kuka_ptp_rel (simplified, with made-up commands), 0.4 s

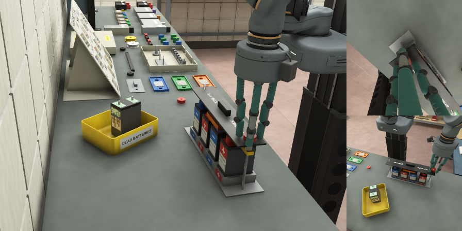R joints -33 -24 50 63 -22 79 -62, 446 483 150, 0 0 -100, 99 13 0, 35. Torso joints 852. Camera 779 1178 561, -20 -87 -45, -98 21 4

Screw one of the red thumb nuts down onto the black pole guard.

PTP_REL {A1 2.11, A2 -2.72, A3 0.50, A4 -1.06, A5 -0.20, A6 0.48, A7 -47.68}
